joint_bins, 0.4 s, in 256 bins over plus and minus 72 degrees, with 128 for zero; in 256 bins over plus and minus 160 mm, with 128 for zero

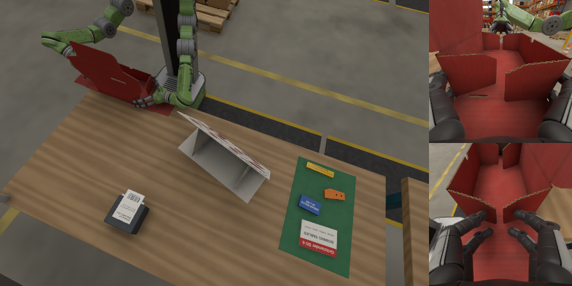R joints 16 19 37 55 123 -152 73, 578 -136 840, 1 81 -58, 100 -1 1, 44, tips 18 -29 146, 18 31 146, -18 21 146, -18 -22 146. L joints 21 25 42 17 132 -143 46, 584 145 831, -2 -98 -20, -100 2 0, 126, tips 19 94 132, 18 -89 137, -18 -88 138, -18 94 135. Torso joints 540. Base. Camera 1162 740 1716, -43 -12 -89, -36 93 4

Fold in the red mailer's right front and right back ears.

122 126 127 133 120 137 125 140 128 117 129 128 138 128 128 146 129 128 112 129 128 128 128 128 128 128 128 255 128 128 128 128 128 128 128 128 128 128 128 128 128 128 128 128
